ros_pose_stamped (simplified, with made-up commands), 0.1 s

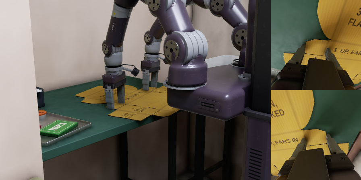R 531 -160 15, 3 7 -100, 27 -96 -6, 71. L 449 123 14, 1 -5 -100, 28 -96 5, 71. Base. Camera -617 1068 443, 69 -68 -26, -71 -71 -1
right_pose: {position: {x: 0.5314, y: -0.1603, z: 0.0153}, orientation: {x: -0.990, y: -0.135, z: -0.020, w: 0.033}}
right_gripper: {position: 0.0705}
left_pose: {position: {x: 0.4493, y: 0.1231, z: 0.0144}, orientation: {x: 0.990, y: 0.142, z: 0.003, w: 0.026}}
left_gripper: {position: 0.0706}
base: {forward: 0.0000, left: 0.0000, turn_left: 0.000}

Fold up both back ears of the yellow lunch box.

right_pose: {position: {x: 0.5327, y: -0.1559, z: 0.0144}, orientation: {x: -0.993, y: -0.105, z: -0.021, w: 0.039}}
right_gripper: {position: 0.0700}
left_pose: {position: {x: 0.4705, y: 0.1277, z: 0.0137}, orientation: {x: 0.993, y: 0.112, z: 0.001, w: 0.032}}
left_gripper: {position: 0.0700}
base: {forward: -0.0001, left: -0.0001, turn_left: 0.000}
